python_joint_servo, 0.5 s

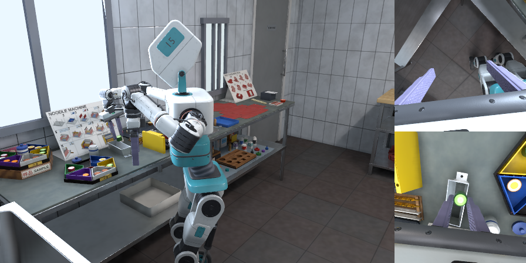R joints 96 52 -89 102 -83 106 -74, 420 -286 987, -16 -12 -98, 80 56 -20, 33. L joints 124 76 -90 126 117 -111 55, 300 320 1106, 0 0 -100, 0 -100 0, 128. Torso joints 371. Base. Camera 250 1572 1626, -15 -93 -32, -99 16 0
right.servo_j([1.667, 0.905, -1.556, 1.782, -1.443, 1.843, -1.294])
right.gripper.move(0.033)
left.servo_j([2.162, 1.326, -1.568, 2.203, 2.047, -1.938, 0.967])
left.gripper.move(0.128)
torso.move(0.371)
base.move(0.000, 0.000, 0.000)

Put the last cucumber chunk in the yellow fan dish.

right.servo_j([1.716, 0.499, -1.664, 1.520, -1.374, 1.791, -1.281])
left.servo_j([2.160, 1.328, -1.570, 2.205, 2.045, -1.935, 0.966])
torso.move(0.373)
